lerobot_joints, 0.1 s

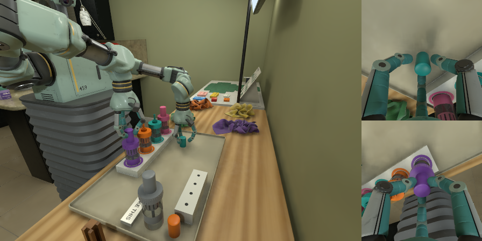R joints 111 30 -111 129 -106 84 39, 367 -110 164, -1 0 -100, -86 -50 1, 25, tips 0 -19 145, 17 10 146, -19 11 145. L joints 74 28 -84 99 -140 110 -73, 489 108 44, 0 0 -100, -30 -95 0, 39, tips 0 28 146, 24 -14 147, -23 -14 147. Torso joints 404. Base. Camera 739 -537 431, -35 85 -39, 93 37 -2
{"right_j1.pos": 111.5, "right_j2.pos": 29.8, "right_j3.pos": -111.4, "right_j4.pos": 128.8, "right_j5.pos": -105.6, "right_j6.pos": 84.0, "right_j7.pos": 39.4, "right_grip.pos": 17, "right_thumb_x.pos": 0.0, "right_thumb_y.pos": -19.1, "right_thumb_z.pos": 145.2, "right_index_x.pos": 17.4, "right_index_y.pos": 10.2, "right_index_z.pos": 145.6, "right_middle_x.pos": -18.5, "right_middle_y.pos": 11.1, "right_middle_z.pos": 145.3, "left_j1.pos": 73.9, "left_j2.pos": 27.8, "left_j3.pos": -84.2, "left_j4.pos": 99.3, "left_j5.pos": -140.3, "left_j6.pos": 110.3, "left_j7.pos": -72.7, "left_grip.pos": 28, "left_thumb_x.pos": 0.0, "left_thumb_y.pos": 27.6, "left_thumb_z.pos": 146.4, "left_index_x.pos": 24.2, "left_index_y.pos": -13.9, "left_index_z.pos": 146.7, "left_middle_x.pos": -23.4, "left_middle_y.pos": -13.7, "left_middle_z.pos": 146.8, "t1.pos": 404.2, "forward.pos": 0.0, "left.pos": 0.0, "turn_left.pos": 0.0}

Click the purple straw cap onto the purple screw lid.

{"right_j1.pos": 111.7, "right_j2.pos": 29.8, "right_j3.pos": -111.2, "right_j4.pos": 128.7, "right_j5.pos": -105.3, "right_j6.pos": 84.2, "right_j7.pos": 39.3, "right_grip.pos": 19, "right_thumb_x.pos": 0.0, "right_thumb_y.pos": -21.2, "right_thumb_z.pos": 145.2, "right_index_x.pos": 19.4, "right_index_y.pos": 11.2, "right_index_z.pos": 145.6, "right_middle_x.pos": -20.5, "right_middle_y.pos": 12.1, "right_middle_z.pos": 145.3, "left_j1.pos": 73.8, "left_j2.pos": 27.8, "left_j3.pos": -84.2, "left_j4.pos": 99.2, "left_j5.pos": -140.4, "left_j6.pos": 110.2, "left_j7.pos": -72.7, "left_grip.pos": 21, "left_thumb_x.pos": 0.0, "left_thumb_y.pos": 23.6, "left_thumb_z.pos": 146.4, "left_index_x.pos": 19.2, "left_index_y.pos": -10.9, "left_index_z.pos": 146.7, "left_middle_x.pos": -18.4, "left_middle_y.pos": -10.7, "left_middle_z.pos": 146.8, "t1.pos": 404.1, "forward.pos": -0.2, "left.pos": 0.1, "turn_left.pos": 0.0}
